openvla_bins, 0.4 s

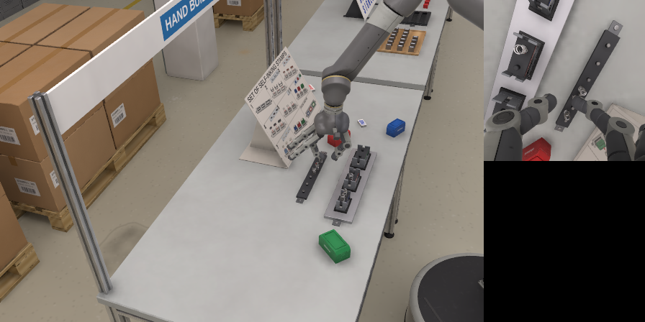R 290 -22 1770, 1 79 61, -100 0 2, 22, tips 0 -24 176, 30 125 157, 0 22 178, -30 125 157. Base. Camera 2028, -7 -79 -60

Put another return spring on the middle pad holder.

97 133 140 128 126 127 37 128 128 128 128 128 128 128 128 128 128 128 128 128 128 128
